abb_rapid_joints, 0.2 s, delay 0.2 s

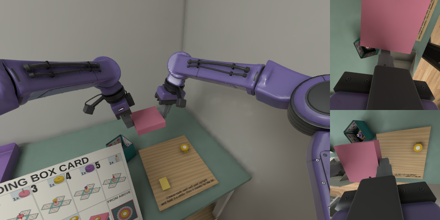R joints 128 18 51 71 -14 -82 41, 602 -74 261, 9 27 -96, 31 -92 -23, 0. L joints 144 1 26 76 15 -76 -30, 566 56 260, 4 -20 -98, -96 -28 1, 0. Torso joints 710. Base. Camera 136 -13 640, 79 -12 -61, -15 -99 0
T_ROB_R: MoveAbsJ [128.2,18.1,51.3,70.9,-14.4,-81.8,40.8], vmax, fine, tool0;
T_ROB_R: g_MoveTo 0.0;
T_ROB_L: MoveAbsJ [144.1,0.7,26.0,76.4,15.2,-75.8,-29.7], vmax, fine, tool0;
T_ROB_L: g_MoveTo 0.0;
Set_torso [709.5];
Set_base [0.0,0.0,0.0];

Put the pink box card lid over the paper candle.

T_ROB_R: MoveAbsJ [128.2,18.2,51.4,71.0,-14.2,-81.7,40.7], vmax, fine, tool0;
T_ROB_R: g_MoveTo 0.4;
T_ROB_L: MoveAbsJ [144.1,0.7,26.2,76.5,15.2,-75.5,-29.8], vmax, fine, tool0;
Set_base [0.0,0.0,2.0];
